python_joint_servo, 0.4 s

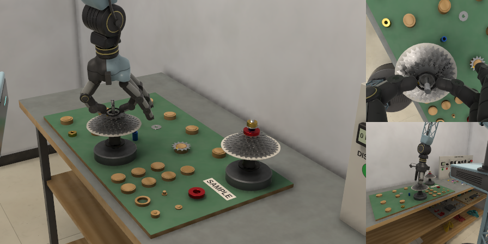R joints -37 31 6 130 8 11 43, 432 366 154, 5 15 -99, 99 -16 3, 33, tips 0 -30 158, 30 102 173, 0 27 160, -30 101 173. Torso joints 601. Camera 300 -976 740, 22 88 -42, 97 -24 1
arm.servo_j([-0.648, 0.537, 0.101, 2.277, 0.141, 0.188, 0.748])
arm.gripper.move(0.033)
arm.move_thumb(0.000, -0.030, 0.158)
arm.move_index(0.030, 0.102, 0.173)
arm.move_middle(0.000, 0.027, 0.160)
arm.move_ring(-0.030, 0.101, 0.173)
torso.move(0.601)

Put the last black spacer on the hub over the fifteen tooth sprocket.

arm.servo_j([-0.649, 0.529, 0.100, 2.277, 0.141, 0.195, 0.748])
arm.gripper.move(0.019)
arm.move_thumb(0.000, -0.028, 0.156)
arm.move_index(0.030, 0.109, 0.169)
arm.move_middle(0.000, 0.024, 0.159)
arm.move_ring(-0.030, 0.109, 0.169)
